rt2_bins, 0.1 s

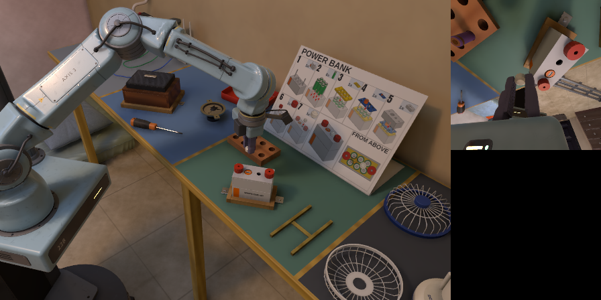R 600 253 127, 0 0 -100, 59 -81 0, 17. Base. Camera 706 -486 725, -18 76 -63, 97 23 0

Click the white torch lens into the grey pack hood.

0 136 116 127 128 128 118 230 128 128 128
